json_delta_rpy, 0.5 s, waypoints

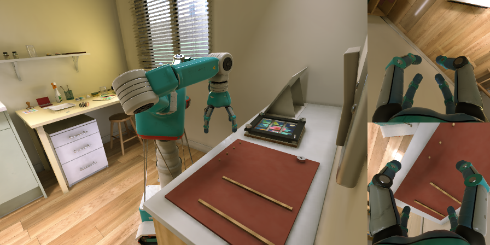R 273 -404 192, 0 1 -100, 65 -76 -1, 120, tips 0 -67 123, 66 0 123, 0 66 123, -66 0 124. L 365 488 88, 0 0 -100, -60 -80 0, 40, tips 0 26 123, 26 0 123, 0 -27 124, -26 0 123. Base. Camera 179 -1037 472, -5 92 -38, 100 2 -8

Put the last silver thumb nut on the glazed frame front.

{"right": {"position": {"x": 25.2, "y": 0.1, "z": -8.1}, "rotation": {"roll": -0.2, "pitch": 0.3, "yaw": -0.5}, "grip": 0.83, "thumb": {"thumb_x": 0.0, "thumb_y": 11.0, "thumb_z": 0.0}, "index": {"index_x": -11.0, "index_y": 0.0, "index_z": 0.0}, "middle": {"middle_x": 0.0, "middle_y": -11.0, "middle_z": 0.0}, "ring": {"ring_x": 10.0, "ring_y": 0.0, "ring_z": 0.0}}, "left": {"position": {"x": -0.8, "y": -0.7, "z": 26.8}, "grip": 0.42, "thumb": {"thumb_x": 0.0, "thumb_y": 11.0, "thumb_z": 0.0}, "index": {"index_x": 10.0, "index_y": 0.0, "index_z": 0.0}, "middle": {"middle_x": 0.0, "middle_y": -10.0, "middle_z": 0.0}, "ring": {"ring_x": -11.0, "ring_y": 0.0, "ring_z": 1.0}}, "base": {"forward": 0.0, "left": -0.1, "turn_left": 0.1}}
